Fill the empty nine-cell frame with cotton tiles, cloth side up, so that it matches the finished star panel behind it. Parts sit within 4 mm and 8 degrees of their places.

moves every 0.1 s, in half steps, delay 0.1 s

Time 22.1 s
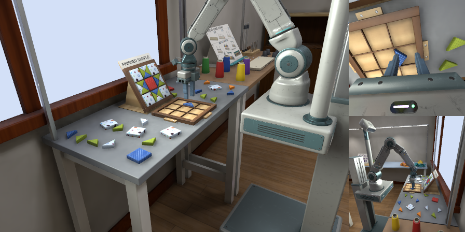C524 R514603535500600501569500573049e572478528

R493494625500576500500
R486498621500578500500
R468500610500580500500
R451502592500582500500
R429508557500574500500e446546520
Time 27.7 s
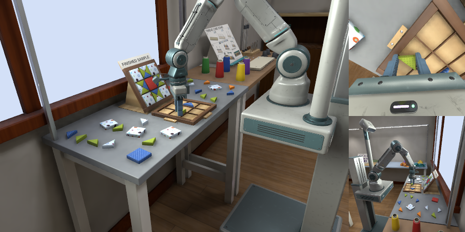C524 R501610500500600501479499598039e556487522

R500502500500500500508
R500498500
R499484502
R504468509498502499500
R512458539498512499500e541478522
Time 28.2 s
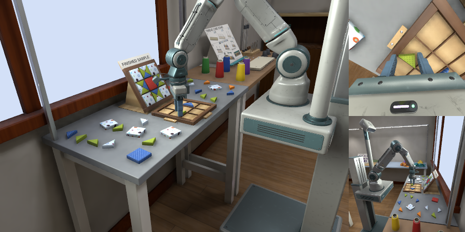C524 R501609500500600501479499598047e556486522

R521458573500522500526e554474530
R530468604500532500500e557474533
R534482620500536500500e552480536
R536494627500540500500
R531498630500540500500
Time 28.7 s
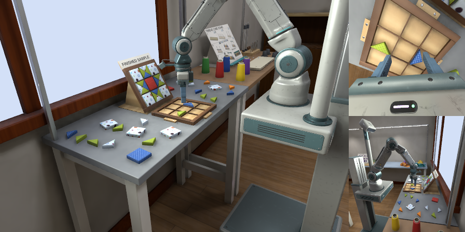C524 R508601522500600500503500600073e569481529

R523498629500540500500
R510500632500542500500
R491502631501542498500
R472500627501542498500
R452500622500542500500
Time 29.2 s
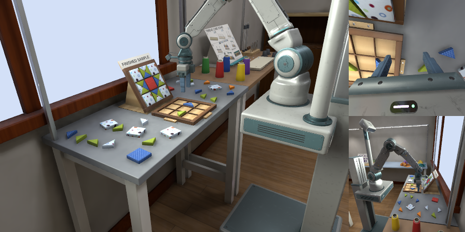C524 R511601556500600500539500592073e574482540

R439500616502542501500
R430502611502540501500
R426504606500538500500e451572546
R430508598500534500500e452576544
R440514585502530501500e455574535
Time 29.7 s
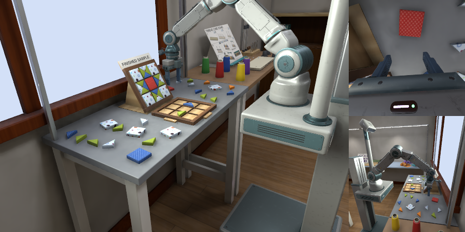C524 R495601584500600499569500573073e565497552

R457520556502522501500
R474526532502512501500
R490520514
R497514503
hold
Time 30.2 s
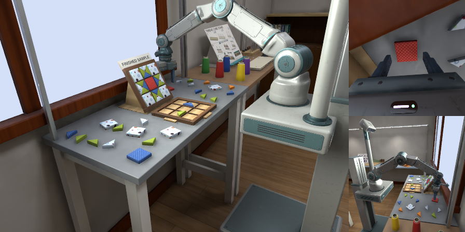C524 R487606595500600500578500563073e557510557

hold
R500500500500502500500
hold
hold
R500512500
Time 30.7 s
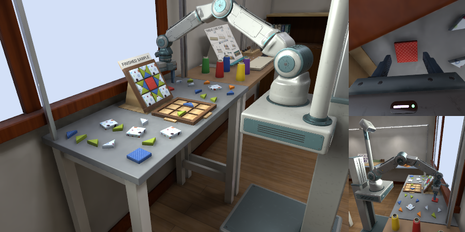C524 R487606595500600500578500562073e556510557

R500522500
R500530500
R500526500
R500516500
R500508500499500502460
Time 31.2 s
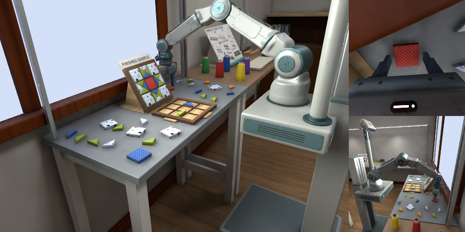C524 R487612595500600500578500562073e555513558

R500502500499500502460
R500502500500500500460
R500502500500500500490
R500498500500500500490
R501486498500498500490
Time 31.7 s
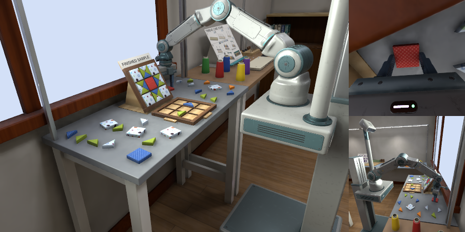C524 R487612595500600500578500562056e555513558

R504470495502496501500
R517454476502482501500
R532446455500466500500
R547454432498450499500
R559470417498438499500
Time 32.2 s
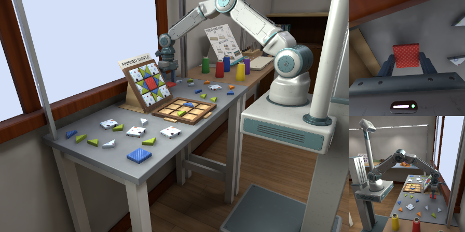C524 R491603589499600501567500575056e560505556

R566488409500432500500
R567494407500430500500
R561498403498430499500
R556500402499430498500e542460479
R548500399501428498500
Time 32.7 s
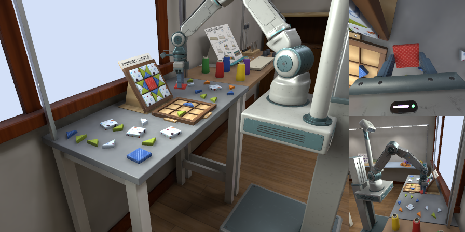C524 R507601566499600500512500599056e573489549

R536500398500428500500
R522500394498428499500
R509500390498428499500
R492500390500428500500
R483502393500432500500
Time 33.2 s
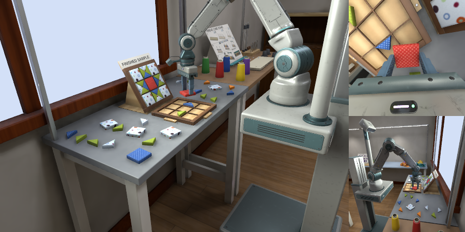C524 R513601539500600500450500587056e577482542

R478506402500440500500
R482512418498450499500
R487516444500464500500
R493520467500478500500
R496516486
